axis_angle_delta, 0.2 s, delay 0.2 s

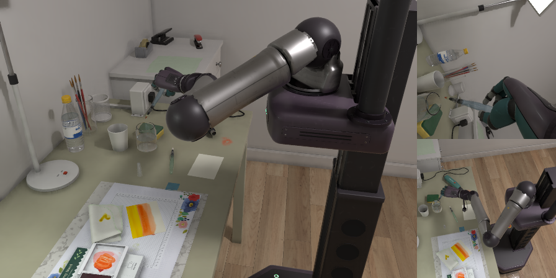R 536 -250 1004, 41 -65 -64, 86 5 51, 5, tips 15 31 124, 16 59 125, 7 44 69, -10 41 62, -21 40 56. Camera 121 948 1561, 18 -84 -51, -98 -20 0

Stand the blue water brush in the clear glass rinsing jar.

position: 1.1 -2.0 -1.0; rotation: -0.58 0.82 0.01 5.3; gripper: 0.1; thumb: 0.0 0.3 0.0; index: 0.0 -0.2 0.0; middle: 0.0 0.0 0.0; ring: 0.0 -0.1 0.0; little: 0.0 0.0 0.0
